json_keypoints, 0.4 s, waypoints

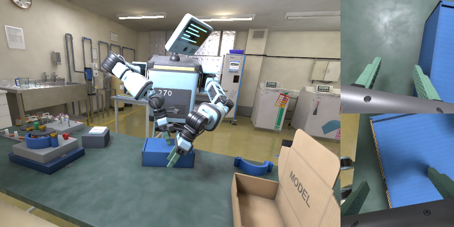R 438 2 87, 7 34 -94, 99 7 9, 110. L 620 20 65, 11 -46 -88, -99 -5 -10, 59. Base. Camera 1237 23 449, -96 -3 -27, -4 100 6
{"right": {"points": [429.5, -39.8, 199.7, 373.0, -2.7, 81.2, 502.1, 5.8, 93.5]}, "left": {"points": [606.6, 76.0, 170.3, 580.2, 18.4, 60.9, 658.9, 22.3, 68.5]}, "base": [0.0, 0.0, 0.000]}

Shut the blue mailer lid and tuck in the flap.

{"right": {"points": [430.3, -39.6, 193.9, 373.0, -2.7, 75.7, 502.2, 5.8, 87.1]}, "left": {"points": [606.8, 76.2, 170.7, 580.4, 18.6, 61.4, 659.1, 22.5, 69.0]}, "base": [0.1, 0.1, 0.000]}
